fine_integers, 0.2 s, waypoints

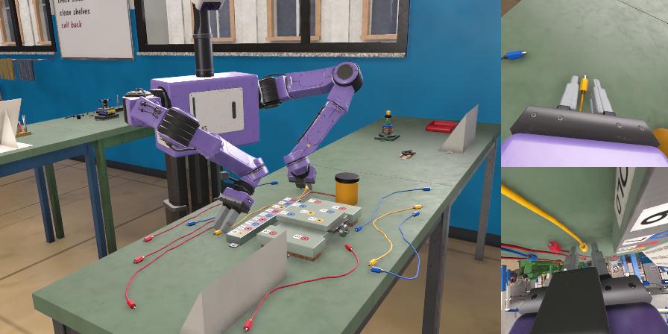R 332 -115 22, 17 -71 -68, 97 23 0, 26. L 182 331 22, -47 56 -68, 76 65 0, 26. Base. Camera 1517 -715 605, -82 49 -29, 52 85 -3
33191,-11537,2156,15009,18999,-6491,2611,18157,33096,2150,-9913,-21398,-4353,2561,0,0,0

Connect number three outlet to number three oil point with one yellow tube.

33196,-11520,1940,14966,18920,-6494,2611,18168,33113,1842,-9943,-21426,-4286,2561,-3,0,-5
